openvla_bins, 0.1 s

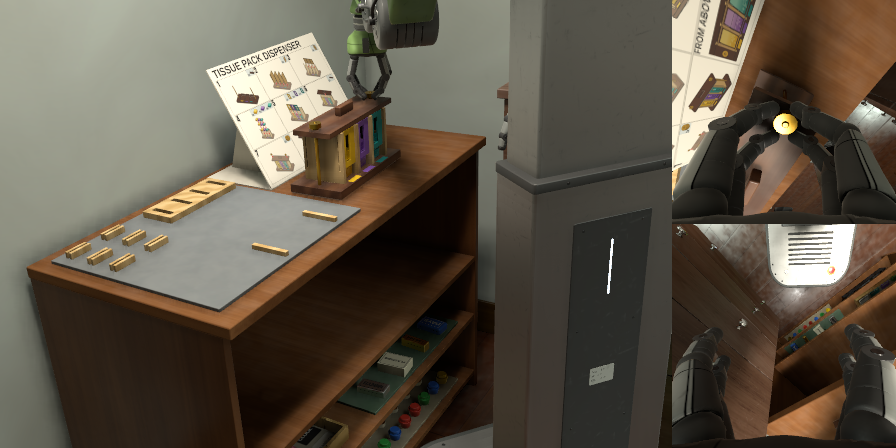R 412 -169 1646, 7 91 41, -94 19 -27, 126, tips 18 -74 147, 18 74 147, -18 74 147, -18 -74 147. L 80 -312 1920, 7 91 41, 99 -1 -13, 11, tips 19 14 147, 18 -13 146, -18 -13 147, -18 13 147. Base. Camera 672, -7 -91 -41

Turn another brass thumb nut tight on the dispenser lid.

128 128 128 128 128 128 255 128 128 128 128 128 128 128 128 128 128 128 128 128 128 128 125 90 111 31 128 128 128 128 128 128 128 128 128 128 128 128 128 128 128
